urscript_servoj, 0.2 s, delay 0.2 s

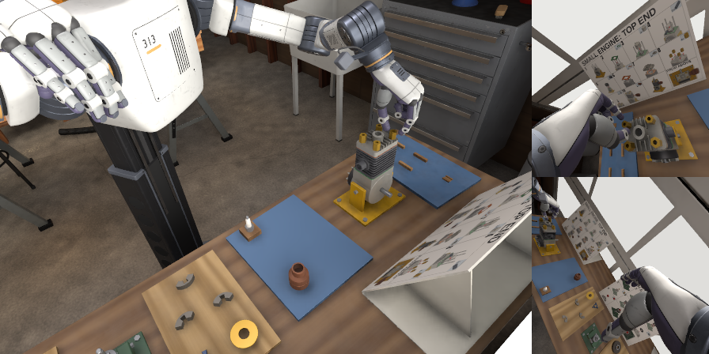R joints 51 117 2 129 -60 86 -145, 292 -344 495, 0 0 -100, 100 0 0, 96, tips 15 -12 123, 21 106 124, 4 106 125, -13 107 122, -28 104 102. L joints 64 28 -56 98 44 -86 41, 617 88 224, 0 0 -100, -97 23 0, 9, tips 15 -30 124, 15 -64 126, 6 -44 72, -10 -41 63, -22 -39 58. Torso joints 802. Base. Camera 659 -577 668, -37 65 -67, 91 41 -10
servoj([0.8897, 2.0390, 0.0278, 2.2513, -1.0388, 1.5010, -2.5314]) # right
rq_move(0) # right
set_thumb([0.015, -0.012, 0.123]) # right
set_index([0.021, 0.106, 0.124]) # right
set_middle([0.004, 0.106, 0.125]) # right
set_ring([-0.013, 0.107, 0.122]) # right
set_little([-0.028, 0.104, 0.102]) # right
servoj([1.1232, 0.4915, -0.9691, 1.7186, 0.7650, -1.5021, 0.7164]) # left
rq_move(232) # left
set_thumb([0.015, -0.030, 0.124]) # left
set_index([0.015, -0.064, 0.126]) # left
set_middle([0.006, -0.044, 0.072]) # left
set_ring([-0.010, -0.041, 0.063]) # left
set_little([-0.022, -0.039, 0.058]) # left
set_torso([0.802])
set_base([0.000, 0.000, 0.0000])

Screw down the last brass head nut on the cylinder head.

servoj([0.8906, 2.0390, 0.0273, 2.2514, -1.0388, 1.5013, -2.5315]) # right
servoj([1.1254, 0.4615, -0.9821, 1.7237, 0.6849, -1.5815, 0.8652]) # left
set_index([0.015, -0.063, 0.126]) # left
set_middle([0.006, -0.044, 0.074]) # left
set_ring([-0.010, -0.041, 0.066]) # left
set_little([-0.021, -0.040, 0.060]) # left
set_base([0.000, 0.000, -0.0002])
